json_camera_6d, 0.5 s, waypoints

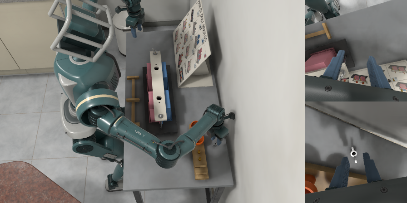R 299 182 1449, 16 65 74, 59 54 -60, 28. L -81 -363 1601, 5 55 84, 44 -76 47, 46. Base. Camera 1378, -5 -55 -84
{"right": {"position": [0.299, 0.182, 1.449], "rotation": [0.794, -0.532, 0.295, 0.587, 0.542, -0.602], "gripper": 0.028}, "left": {"position": [-0.081, -0.363, 1.601], "rotation": [-0.896, -0.345, 0.281, 0.442, -0.764, 0.471], "gripper": 0.046}, "base": [0.000, 0.000, 0.000]}

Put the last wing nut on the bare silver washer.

{"right": {"position": [0.301, 0.200, 1.477], "rotation": [0.799, -0.526, 0.292, 0.581, 0.552, -0.598], "gripper": 0.028}, "left": {"position": [-0.080, -0.362, 1.601], "rotation": [-0.896, -0.345, 0.279, 0.441, -0.764, 0.471], "gripper": 0.046}, "base": [0.000, 0.000, 0.000]}
